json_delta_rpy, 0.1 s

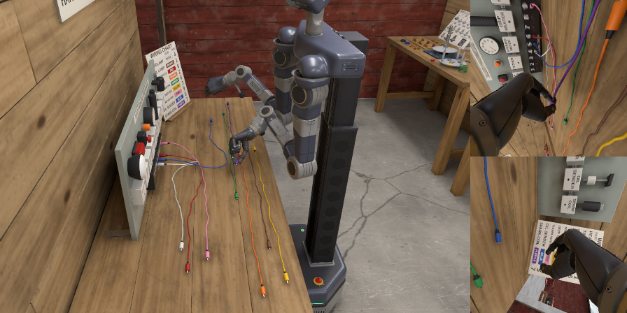R 422 -489 971, 33 -69 -64, 90 43 0, 12, tips 15 28 125, 16 66 126, 6 44 74, -10 40 66, -21 39 59. L 319 68 896, 17 75 -65, -98 22 0, 1, tips 15 -34 124, 16 -56 126, 7 -45 63, -10 -42 57, -22 -42 51. Base. Camera 408 1407 1733, -5 -85 -52, -100 6 0

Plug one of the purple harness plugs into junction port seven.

{"left": {"position": {"x": 13.2, "y": -6.8, "z": 4.5}, "rotation": {"roll": -0.1, "pitch": 0.1, "yaw": -4.0}}}
